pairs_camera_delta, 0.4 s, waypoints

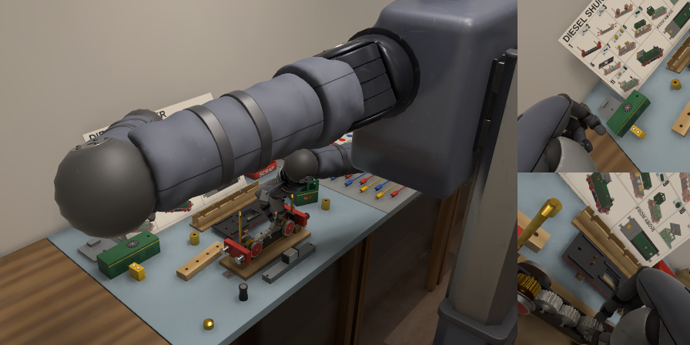R 40 116 1248, 17 80 58, -70 -32 64, 1, tips 16 34 124, 16 57 126, 7 45 63, -10 43 56, -22 42 50. L -216 62 958, 0 88 48, 48 42 -77, 34, tips 15 -13 125, 15 -80 125, 6 -44 74, -10 -40 66, -21 -39 59. Base. Camera 774, 0 -88 -48

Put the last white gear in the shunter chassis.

R: position x=+0 y=+9 z=+5 grip=-1 thumb thumb_x=+1 thumb_y=+8 thumb_z=-2 index index_x=+1 index_y=-9 index_z=-3 middle middle_x=+0 middle_y=+0 middle_z=+1 ring ring_x=+0 ring_y=+0 ring_z=+0 little little_x=+0 little_y=+0 little_z=+0 | L: position x=+0 y=+0 z=+0 grip=+1 thumb thumb_x=+0 thumb_y=+0 thumb_z=+0 index index_x=+0 index_y=+0 index_z=+0 middle middle_x=+0 middle_y=+0 middle_z=+0 ring ring_x=+0 ring_y=+0 ring_z=-1 little little_x=-1 little_y=+0 little_z=+0 | base forward=+0 left=+0 turn_left=+0.0
